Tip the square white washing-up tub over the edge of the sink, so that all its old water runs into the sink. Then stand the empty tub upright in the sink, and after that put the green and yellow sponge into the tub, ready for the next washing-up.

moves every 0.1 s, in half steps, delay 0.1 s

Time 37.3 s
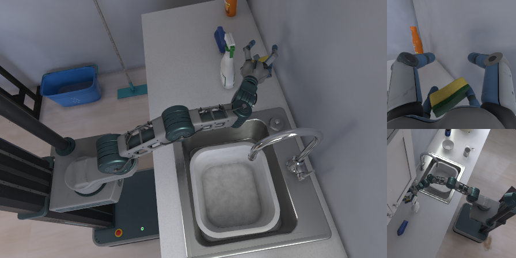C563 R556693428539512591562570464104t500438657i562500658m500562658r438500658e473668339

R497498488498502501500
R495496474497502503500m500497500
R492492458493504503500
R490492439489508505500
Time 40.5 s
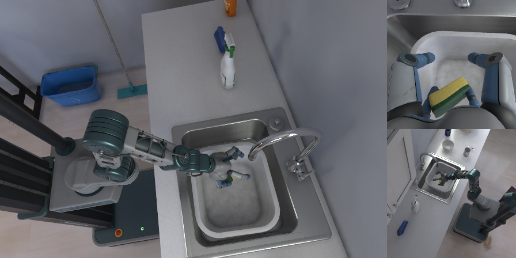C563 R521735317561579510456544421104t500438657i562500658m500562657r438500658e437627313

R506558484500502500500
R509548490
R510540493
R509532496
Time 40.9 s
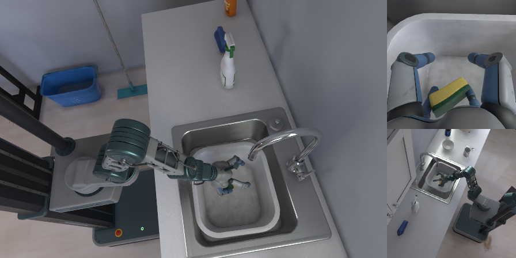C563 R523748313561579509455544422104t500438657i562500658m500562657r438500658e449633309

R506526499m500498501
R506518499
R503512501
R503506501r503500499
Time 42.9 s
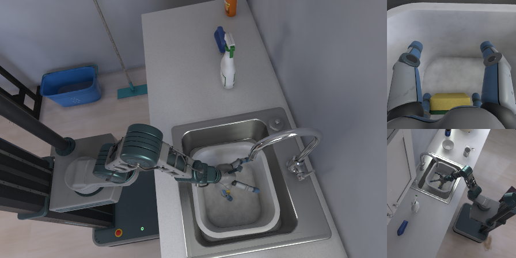C563 R526754313561578509455544422160t500407658i593500658m500594657r406500657e455638308

hold
hold
hold
R500498500
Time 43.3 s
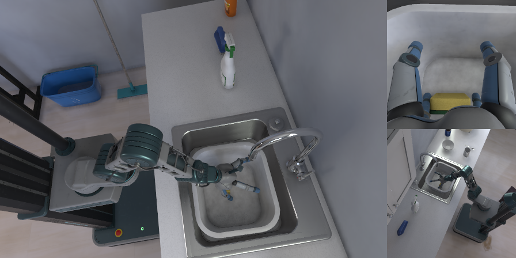C563 R527753313561579509455544422160t500407658i593500658m500594657r406500657e455638308

R500492500
R498482501
R496468500
R490452498
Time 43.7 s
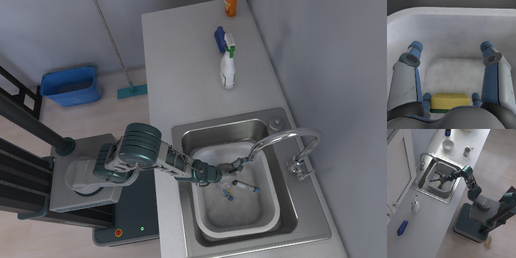C563 R527752313561578509455544422160t500407658i593500658m500594657r406500657e453637309

R481438495
R469428494
R456424493
R444422492
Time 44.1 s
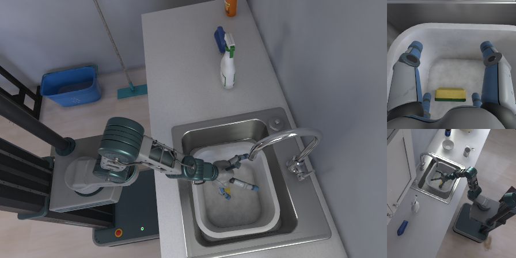C563 R521737312562578509455544422160t500407658i593500658m500594657r406500657e436627311

R437422491e382470506
R435424491e379482507
R443434490
R454444494499500503500
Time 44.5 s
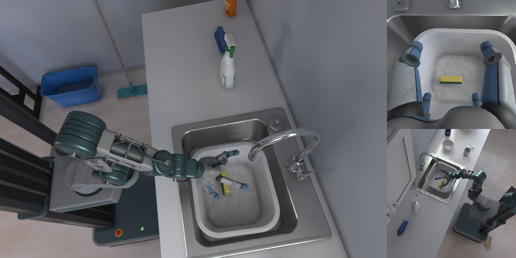C563 R510723311562578509455544422160t500407658i593500658m500594657r406500657e417623312

R460450494e431506546
R453440492e433512575
R445428494e429520582
R444428492e433526567
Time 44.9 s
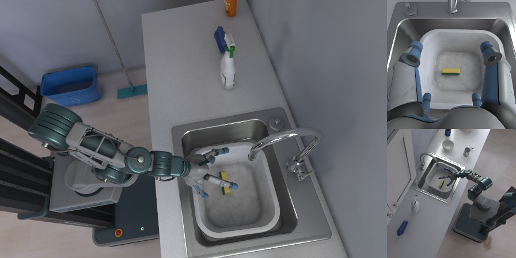C563 R498709309561578509455544422160t500407658i593500657m500594657r406500657e396626325

R452438490
R466456493
R479472496
R490486498
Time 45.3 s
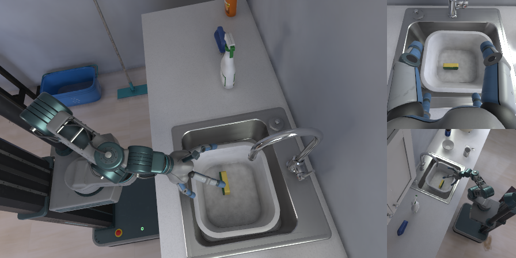C563 R490698308561578508455544422160t500407658i593500657m500594657r406500657e388630332

R497494499
hold
hold
hold
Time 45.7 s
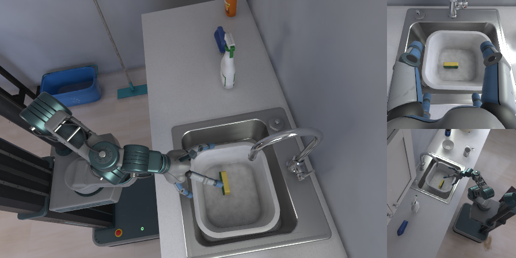C563 R488696307561579509455543422160t500407658i593500657m500594657r406500657e387631333

hold
hold
hold
hold
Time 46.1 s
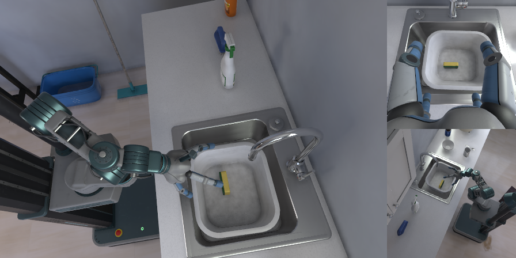C563 R488696307561579509455543422160t500407658i593500657m500594657r406500657e387631333

hold
hold
hold
hold
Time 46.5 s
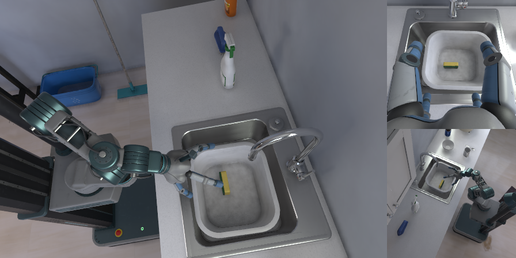C563 R488696307561579509455543422160t500407658i593500657m500594657r406500657e387631333

hold
hold
hold
hold
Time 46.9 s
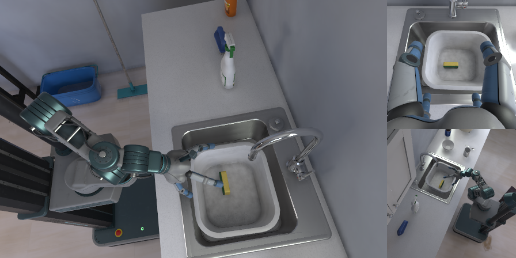C563 R488696307561579509455543422160t500407658i593500657m500594657r406500657e387631333

done
